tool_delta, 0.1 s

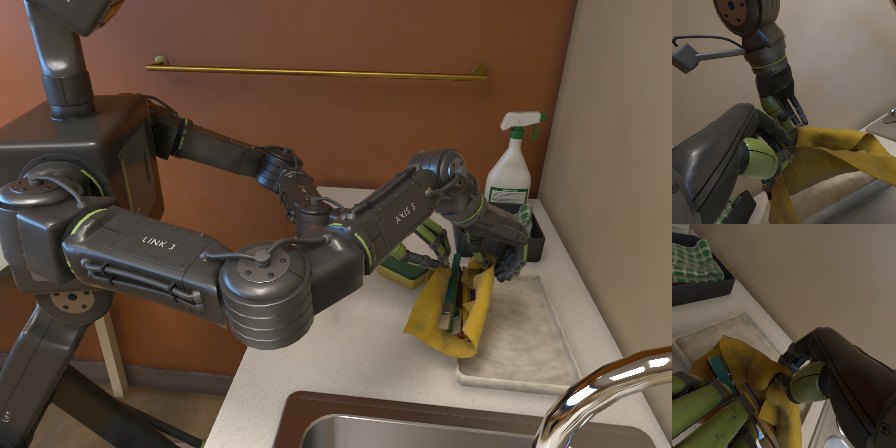R 250 433 689, 8 99 9, 97 -10 24, 0, tips 16 45 122, 22 58 125, 4 55 124, -12 52 122, -27 55 109. L 170 436 705, 76 61 -22, -59 79 17, 0, tips 16 -45 122, 22 -58 125, 4 -54 124, -13 -52 122, -27 -53 109. Base. Camera 1483, 0 46 89, 100 0 0

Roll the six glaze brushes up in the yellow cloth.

R501485499500500500501t502517492i498487495m500497498r500500500l500500500 L507508490500500500500t501486493i498511495m501503499r500500500l500500500 B500500500
